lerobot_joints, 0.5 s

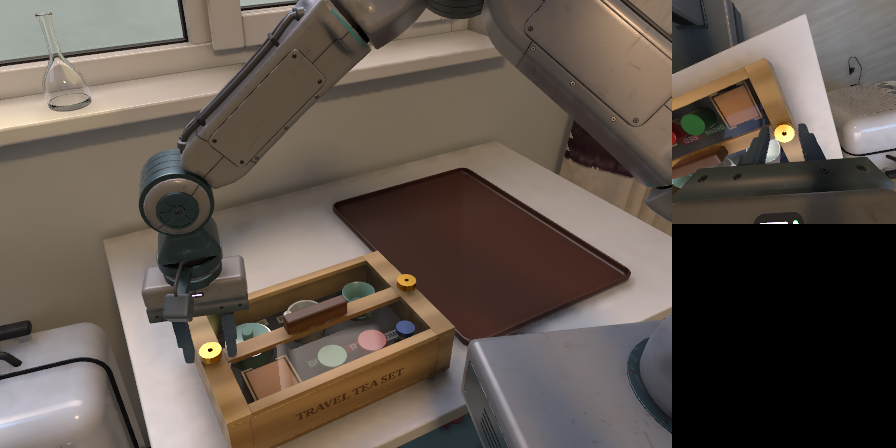R joints -44 51 38 95 -39 49 -85, 248 516 105, 0 -1 -100, -7 100 -1, 40. Torso joints 532. Base. Camera -236 413 594, 83 -10 -55, -12 -99 -1
{"j1.pos": -44.5, "j2.pos": 50.9, "j3.pos": 37.6, "j4.pos": 94.6, "j5.pos": -39.2, "j6.pos": 49.0, "j7.pos": -85.0, "grip.pos": 37, "t1.pos": 532.1, "forward.pos": 0.0, "left.pos": 0.0, "turn_left.pos": 0.0}

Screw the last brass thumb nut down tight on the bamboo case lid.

{"j1.pos": -43.3, "j2.pos": 51.5, "j3.pos": 39.2, "j4.pos": 94.8, "j5.pos": -40.6, "j6.pos": 49.1, "j7.pos": -91.3, "grip.pos": 37, "t1.pos": 532.1, "forward.pos": 0.0, "left.pos": 0.0, "turn_left.pos": 0.0}
